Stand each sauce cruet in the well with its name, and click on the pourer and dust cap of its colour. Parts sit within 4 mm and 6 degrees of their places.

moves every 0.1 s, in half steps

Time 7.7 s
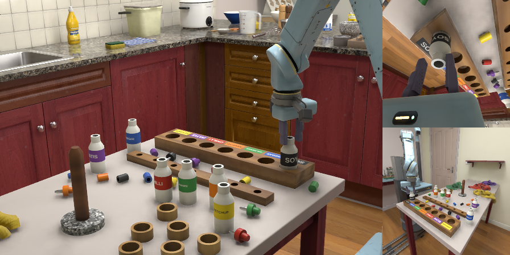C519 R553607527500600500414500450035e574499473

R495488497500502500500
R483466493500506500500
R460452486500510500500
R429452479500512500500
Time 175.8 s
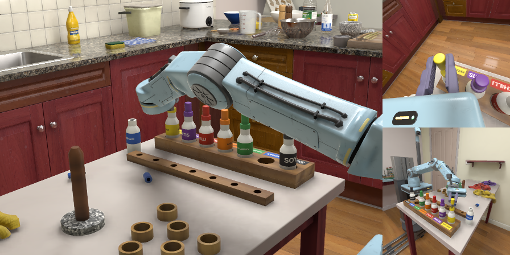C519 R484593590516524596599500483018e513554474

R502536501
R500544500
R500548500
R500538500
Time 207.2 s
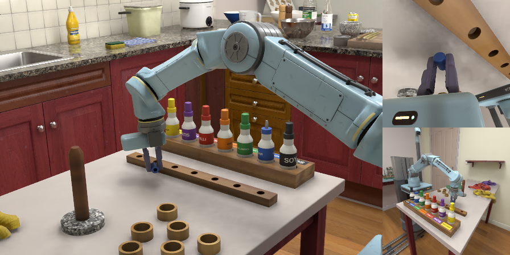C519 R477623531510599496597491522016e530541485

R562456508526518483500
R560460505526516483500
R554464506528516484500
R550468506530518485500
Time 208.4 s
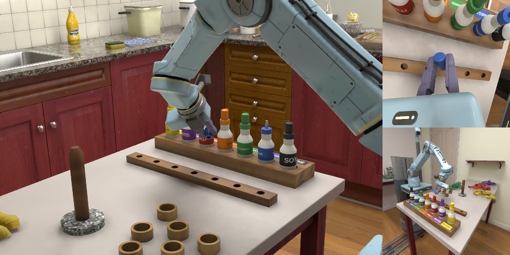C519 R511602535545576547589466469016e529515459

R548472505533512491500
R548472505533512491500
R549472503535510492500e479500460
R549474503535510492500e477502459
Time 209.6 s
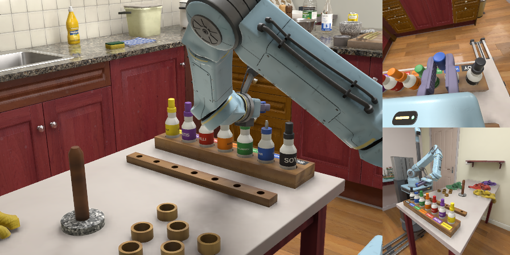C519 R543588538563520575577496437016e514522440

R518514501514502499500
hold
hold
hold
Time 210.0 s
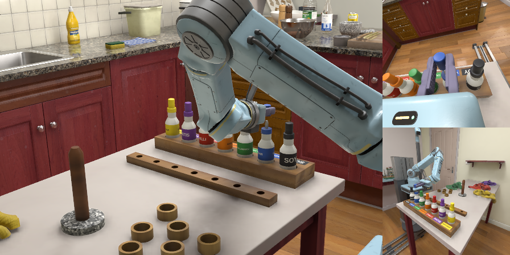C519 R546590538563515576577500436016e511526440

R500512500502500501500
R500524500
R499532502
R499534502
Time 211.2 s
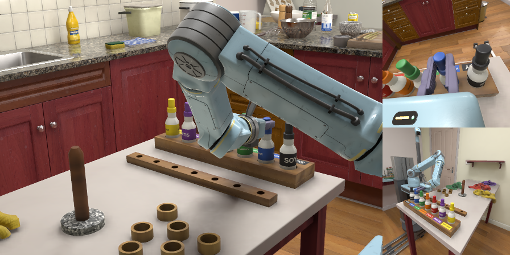C519 R546598538564513576577501436017e507533443

hold
hold
R500500500500500500500
hold
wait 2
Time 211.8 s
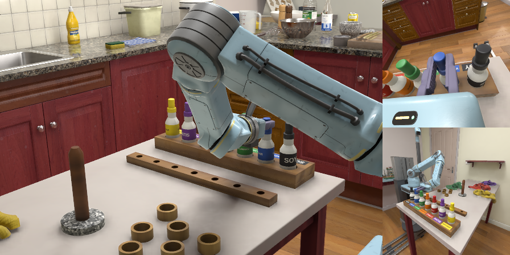C519 R546598538564513576577501436017e507533443

R500500500500500500513
hold
hold
hold
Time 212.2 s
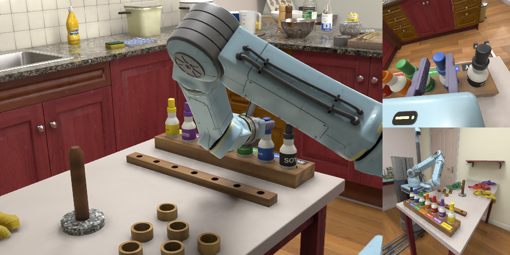C519 R546598538564513576577501436030e507533443

R497494494497500501500
R490478481496500502500
R479458465
R464442451
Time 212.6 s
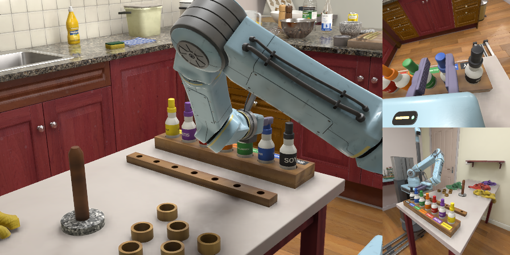C519 R544594534563515576577501436030e509528438

R453436442500500500530
R454440441
R457450450
R465462461
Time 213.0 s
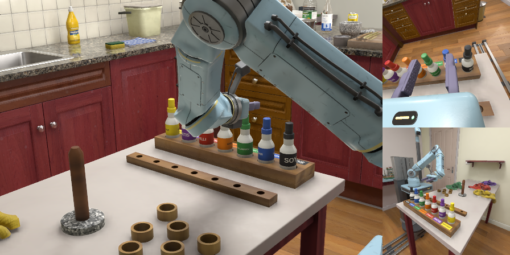C519 R534581522563515576577501436055e514517425

R475474472
R489488487
hold
hold
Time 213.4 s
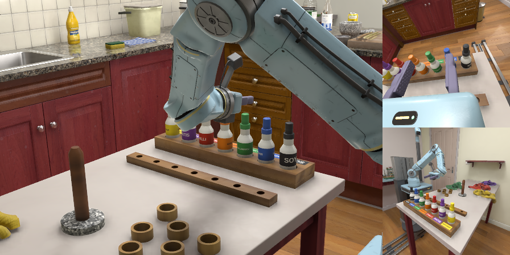C519 R531577518563515576577501436060e516515422

R500500500
hold
hold
hold
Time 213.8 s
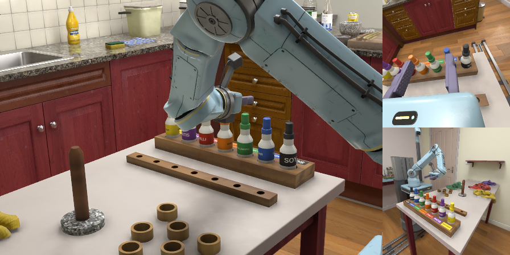C519 R531577518563515576577501436060e516515421

hold
hold
hold
hold
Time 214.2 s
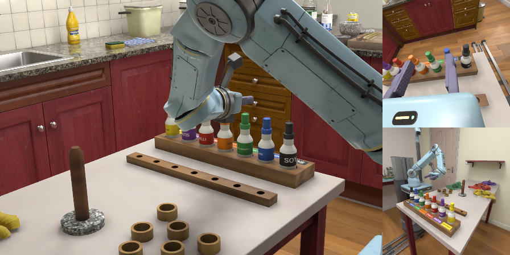C519 R531577518563515576577501436060e516515422

done
